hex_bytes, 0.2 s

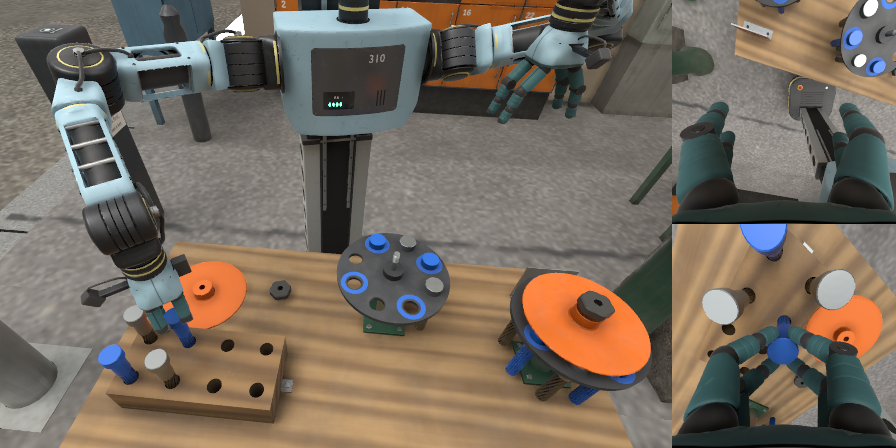R -267 537 325, 0 100 0, -54 0 84, 8, tips 19 -13 130, 19 12 130, -19 10 130, -19 -12 130. L 360 279 597, 0 100 0, -98 0 -19, 112, tips 19 66 131, 19 -66 131, -19 -66 131, -19 66 131. Base. Camera 1441, 1 69 72, 100 -2 0

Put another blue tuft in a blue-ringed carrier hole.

7F77FE60D800800800FFF800800800800800800800800800800800800800800800800800800000800800800800800800800800800800800800800800800
